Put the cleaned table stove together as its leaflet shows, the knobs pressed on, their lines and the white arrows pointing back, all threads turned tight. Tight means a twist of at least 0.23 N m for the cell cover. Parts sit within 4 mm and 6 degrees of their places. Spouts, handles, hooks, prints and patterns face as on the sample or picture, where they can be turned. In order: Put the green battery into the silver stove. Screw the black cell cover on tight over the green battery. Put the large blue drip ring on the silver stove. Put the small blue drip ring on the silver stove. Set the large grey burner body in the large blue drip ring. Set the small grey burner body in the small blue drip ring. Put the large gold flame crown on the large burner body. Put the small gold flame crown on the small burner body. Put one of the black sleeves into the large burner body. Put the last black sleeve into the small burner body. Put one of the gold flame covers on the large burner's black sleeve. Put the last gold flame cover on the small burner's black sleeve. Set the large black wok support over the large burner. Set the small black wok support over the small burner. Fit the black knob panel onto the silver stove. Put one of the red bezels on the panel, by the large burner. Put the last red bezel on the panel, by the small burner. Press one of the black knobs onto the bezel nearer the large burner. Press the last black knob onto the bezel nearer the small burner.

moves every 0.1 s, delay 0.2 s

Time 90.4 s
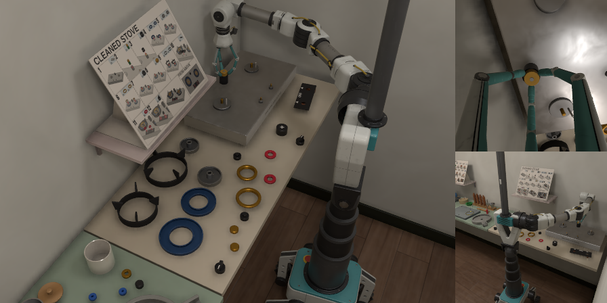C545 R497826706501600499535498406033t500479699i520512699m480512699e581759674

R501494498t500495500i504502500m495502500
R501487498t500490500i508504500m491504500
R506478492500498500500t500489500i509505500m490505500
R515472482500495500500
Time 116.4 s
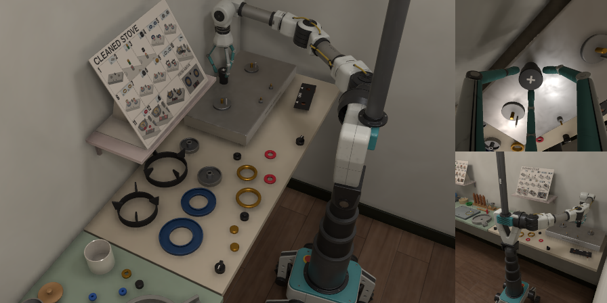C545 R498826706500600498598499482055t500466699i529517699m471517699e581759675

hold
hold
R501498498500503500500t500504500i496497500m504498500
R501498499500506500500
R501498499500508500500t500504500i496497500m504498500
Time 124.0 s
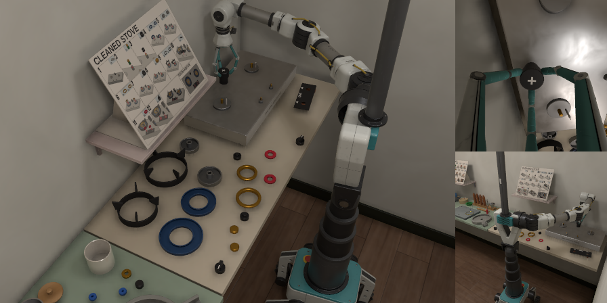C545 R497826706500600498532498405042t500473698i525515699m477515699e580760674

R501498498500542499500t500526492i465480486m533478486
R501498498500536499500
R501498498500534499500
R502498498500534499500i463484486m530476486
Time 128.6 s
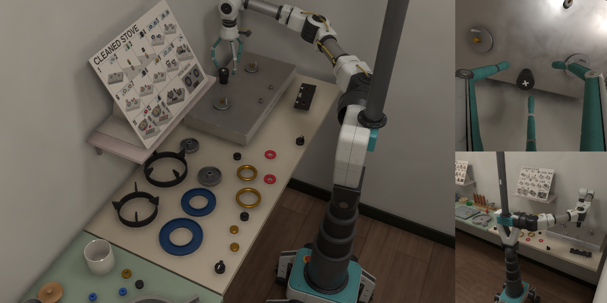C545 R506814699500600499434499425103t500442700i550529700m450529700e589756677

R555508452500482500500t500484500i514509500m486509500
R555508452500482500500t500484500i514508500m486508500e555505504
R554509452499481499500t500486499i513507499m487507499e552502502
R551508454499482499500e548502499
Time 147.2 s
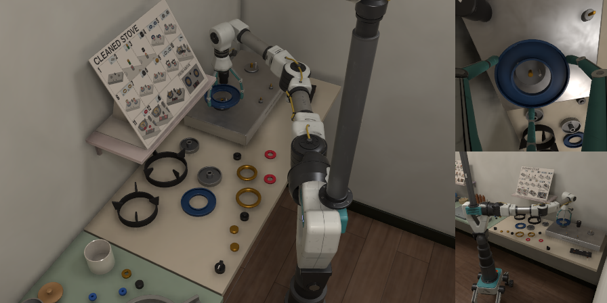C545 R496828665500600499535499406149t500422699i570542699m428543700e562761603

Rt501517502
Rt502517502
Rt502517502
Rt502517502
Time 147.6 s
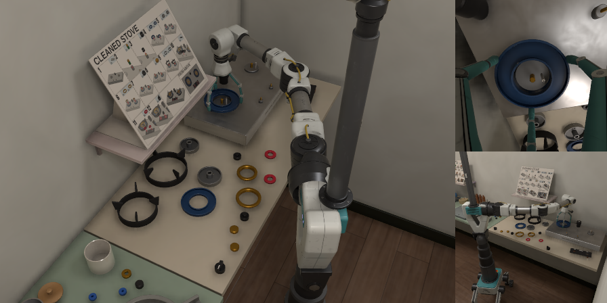C545 R495833665500600500535500406149t500422699i570542699m428543700e562761603

Rt502517502
Rt502517502
Rt502517502
R502498497t502517502
Rt502517502
Rt502517502
Rt502517502
Rt502517502
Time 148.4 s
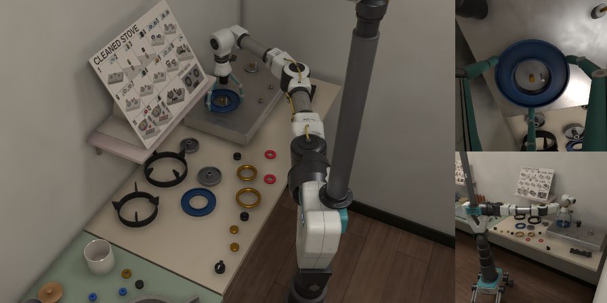C545 R496833665500600500535500406149t500422699i570542699m428543700e562761603

Rt502517502
Rt502517502
R501499499t502517502m521489503
R501502499t502517502
R500503499t502517502
R501504499t502517502
R501504498t502517502
R501505498t502517502
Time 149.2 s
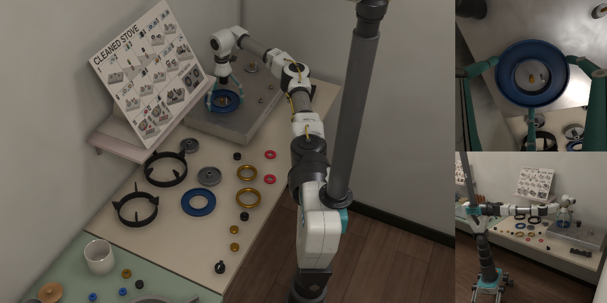C545 R496834665500600500535500406149t500422699i570542699m428543700e562761603

R501505498t502517502
R501505498t502517502
R501503498t502517502
Rt502517502
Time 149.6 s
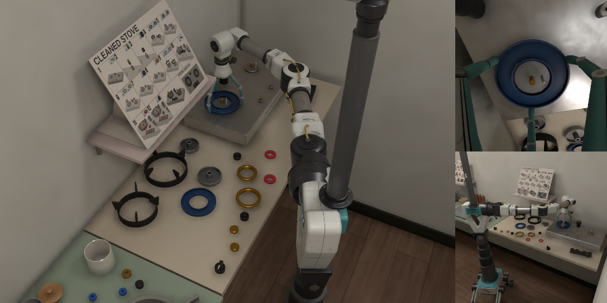C545 R496836665500600500535500406149t500422699i570542699m428543700e562762603

Rt502517502
Rt502517502
Rt502517502
Rt502517502
Rt501509501i487492502m512494502
Rt500501500i499499500m501499500
Rt500499500i501500500m499500500
Rt500499500i501501500m499501500
Rt500498500i501501500m499501500
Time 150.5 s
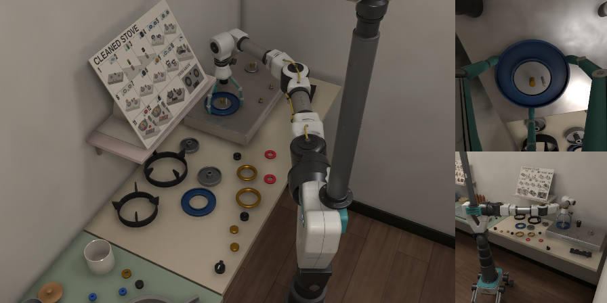C545 R495837665500600500535500406152t500421699i571543699m427544699e562762603

Rt500498500i502501500m498501500
Rt500490500i506503500m494503500
Rt500489500i507502500m493503500
Ri504501501m497501501
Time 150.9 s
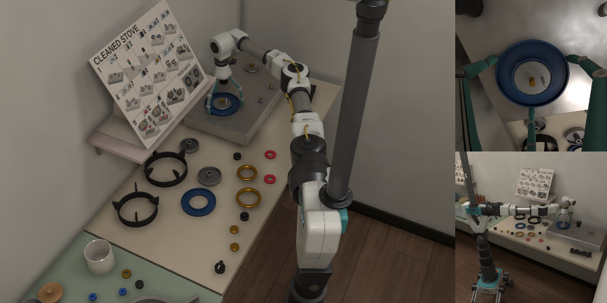C545 R496837665500600500535500406158t500418699i574545699m424545699e562762603

Rm501499501
R501497498m502498500
R501495498
R501492498i500499500
R501489498
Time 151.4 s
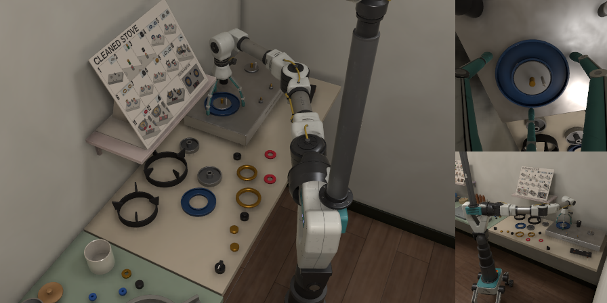C545 R496837665500600500535500406171t500408699i580547700m421546700e562762603

R501489498
hold
hold
hold
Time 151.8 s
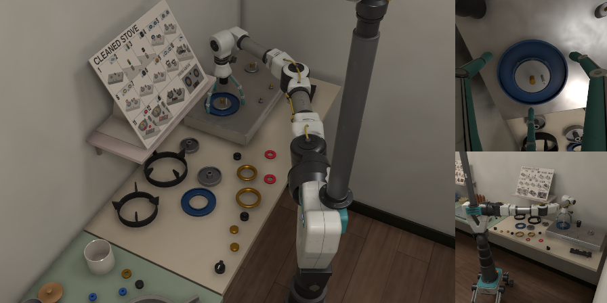C545 R495835665500600500535500406170t500408699i580546700m421546699e562761603

hold
R501490498t500506500i496498499m505497500
R502480497t500512500i491495499m509494500
R505466492t500505502i495497502m506497502
R509458484t500515503i482490504m518490503
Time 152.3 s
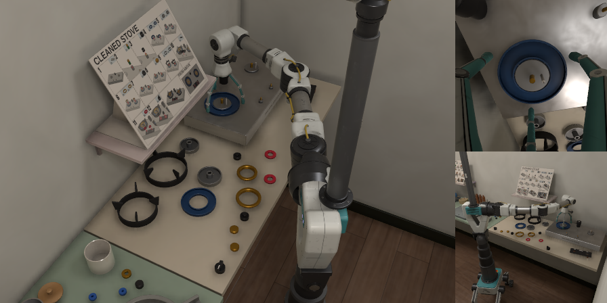C545 R495834665500600500535500406167t500410699i578545700m423545699e562761603

R518463470t500504501i495498501m504498501
R526476455t500512500i485492501m514492501e545500497
R533490444t500494498i507504497m492504498e557501493
R536499439e558503490
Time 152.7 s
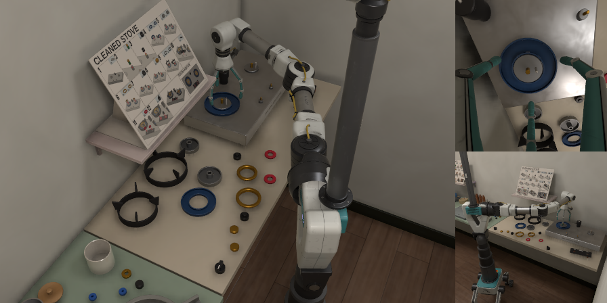C545 R498823661500600500535500406133t500425702i563536702m438536702e567760603

R536505437e557504487
R536509437m497502499
R534512439498499500500
R532515443
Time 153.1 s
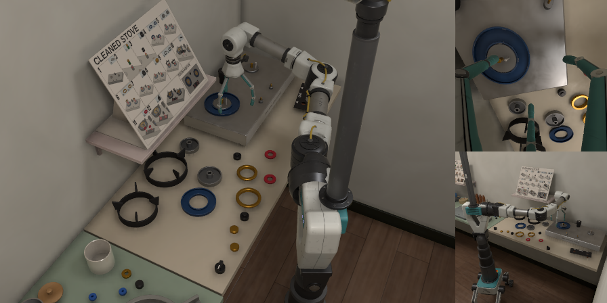C545 R508821644500600501535501406146t500420700i569540700m431539700e587760600

R527514452
R520512464
R512507478e514504493
hold
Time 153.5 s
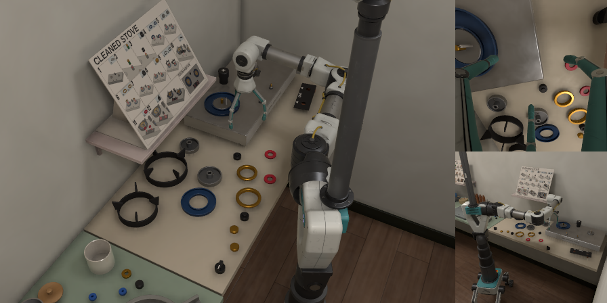C545 R519826626500600501535501406148t500419700i569540699m430540700e603761594

hold
hold
hold
hold
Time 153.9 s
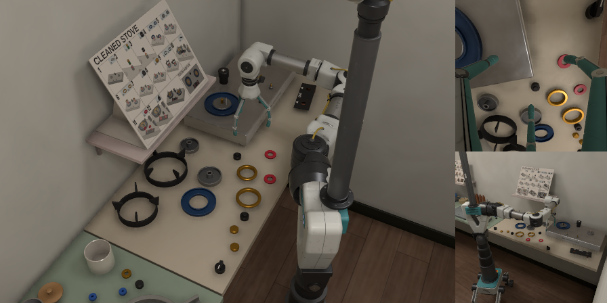C545 R522828620500600500535500406148t500419700i569540699m430540700e607762592

hold
R499499499
hold
hold
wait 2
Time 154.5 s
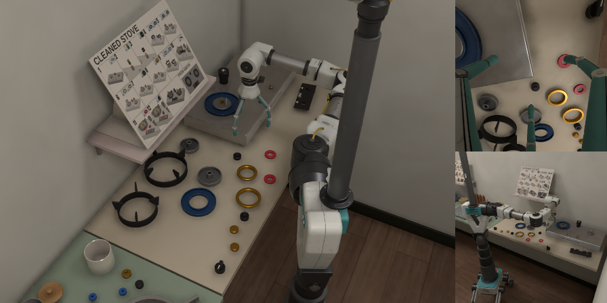C545 R522828620500600499535499406148t500419700i569540699m430540700e607762592

B501502500
B503510500
B505522500
B508535500
B511545501
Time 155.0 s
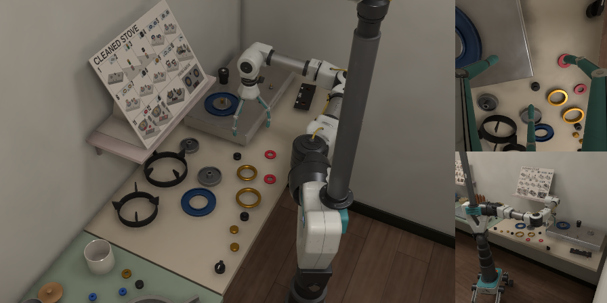C545 R521828620500600499535499406148t500419700i569540699m430540700e606762591

R499495493 B513552501
B515557500
B516561500
B516562501
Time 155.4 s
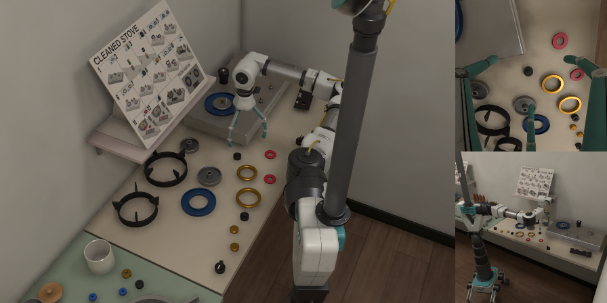C545 R516828601500600499536500407148t500419700i569540699m430540700e601762572

B515561501
B515559501
B514554501
B512547500
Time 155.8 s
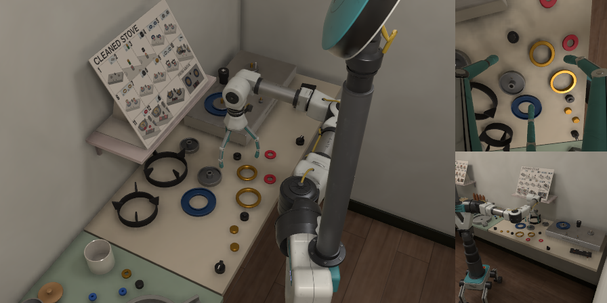C545 R507827573500600500536500407148t500419700i569540699m430540700e593762546

B509538500
B507527500
B504516500
hold
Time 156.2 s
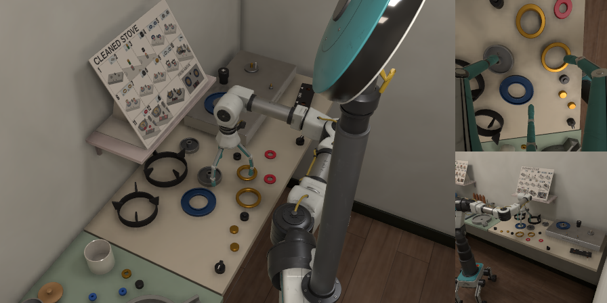C545 R501827552500600500536500407148t500419700i569540699m430540700e586762525

R501501502500500500500
hold
hold
hold
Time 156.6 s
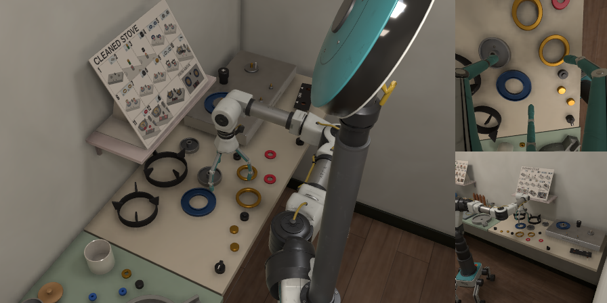C545 R500828549500600499536499407148t500419700i569540699m430540700e585762521

hold
R500496496
hold
hold
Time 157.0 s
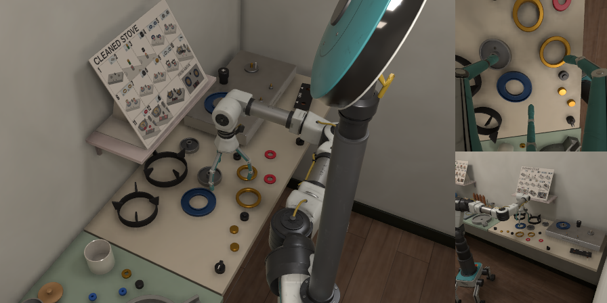C545 R500828549500600500536500407148t500419700i569540699m430540700e585762521

hold
R492499496
R481500494
R464501489
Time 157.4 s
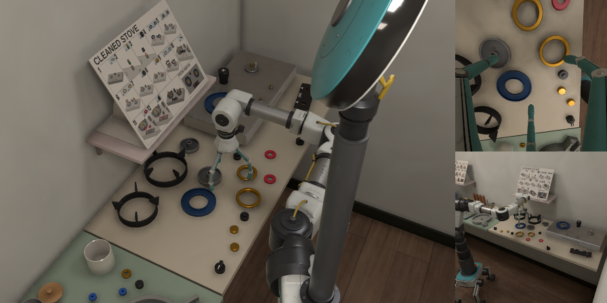C545 R500828549500600500536500407148t500419700i569540699m430540700e585762521

R450504486
R441509483e450501519
R440518483501501500500e449502517
R455533486e460503512
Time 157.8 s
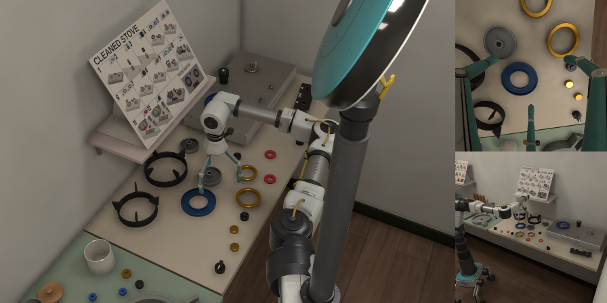C545 R489829546500600500536500407148t500419700i569540699m430540700e577761525

R472546491e475502507
R489547495e486503504
R497539497
R500524498
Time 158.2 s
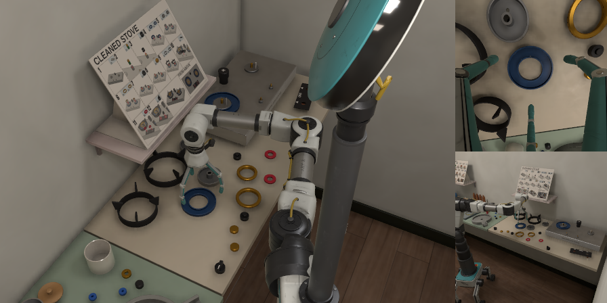C545 R474840542501600500535500406148t500419700i569540699m430540700e563761529

hold
hold
hold
hold
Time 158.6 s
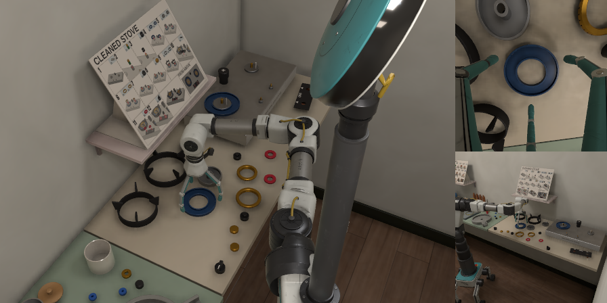C545 R474848542501600500535500406148t500419700i569540699m430540700e561762530

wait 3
R501498498
hold
hold
R502506499
R502514499
R502519499
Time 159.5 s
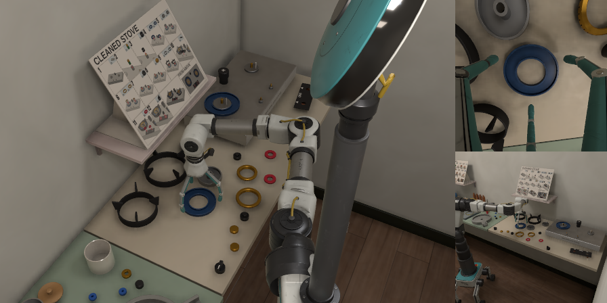C545 R474848542500600500535500406148t500419700i569540699m430540700e562762530

R501518499
R501513498
hold
R501501498500500501500
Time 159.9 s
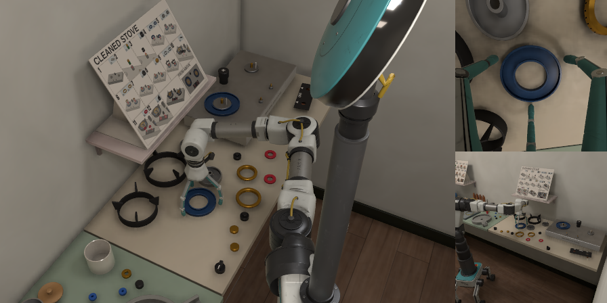C545 R474854542500600500535500406148t500419700i569540699m430540700e561762530

hold
hold
hold
Rt500504500i495497500m504498500
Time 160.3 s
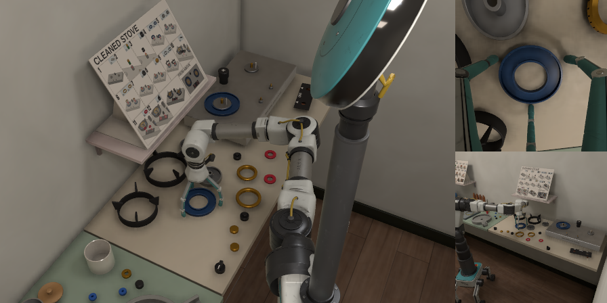C545 R474855542500600500535500406147t500420700i569540699m430540700e561762530

hold
Rt500504500i495497500m504498500
Rt500504500i495497500m504498500
Rt500504500i495497501m504498500
Rt500505500i494497501m505497500
Rt500505500i495497500m505497500
Rt500505500i495497500m505497500
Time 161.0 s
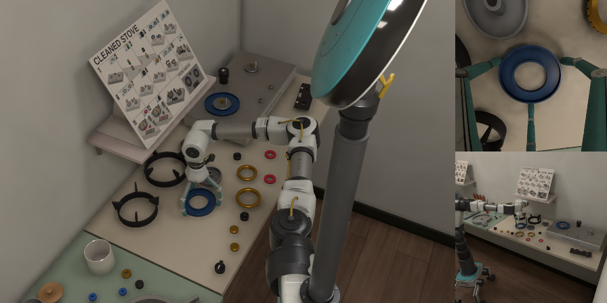C545 R474855541500600500535500406133t500427700i563536699m436537699e561762530

Rt500502501i497498501m504498501
Rt500508501i489493502m512493502
Rt500515500i480489501m520488501
Rt500517500i477487500m522486500
R501497499
R501492499
R501483499
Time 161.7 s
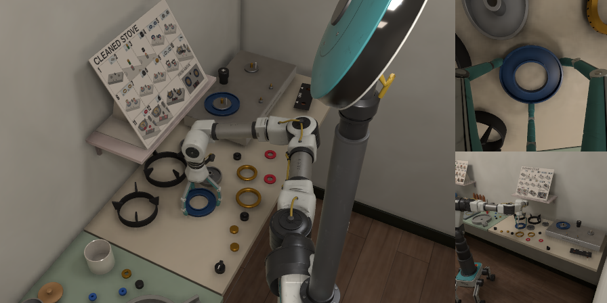C545 R474855541500600500535500406126t500431699i560535699m440535700e561762530

R500474499
R500471499
R501473499
R501480499
